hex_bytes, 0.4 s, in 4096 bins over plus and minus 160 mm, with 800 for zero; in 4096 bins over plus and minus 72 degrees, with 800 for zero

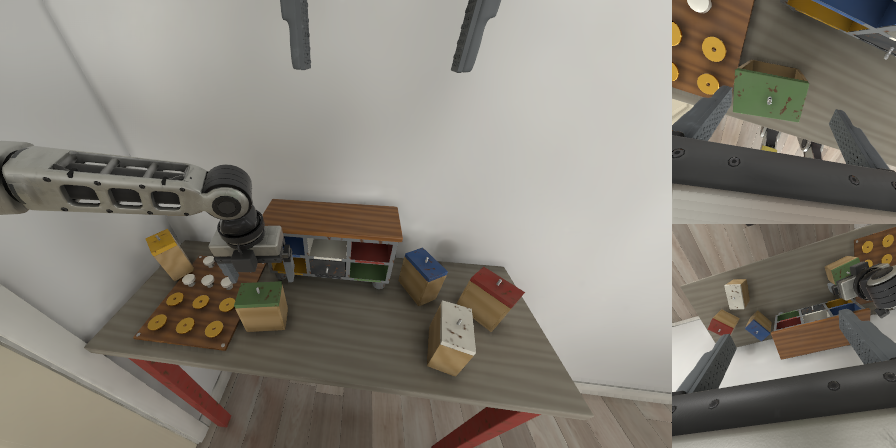R 33 4 213, 0 100 0, -99 0 16, 110. L -150 371 302, 0 99 11, 100 0 2, 104. Base. Camera 530, 0 62 79, 100 0 0

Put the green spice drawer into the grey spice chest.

8008008008008008000007A97638908017857D20D1800800800
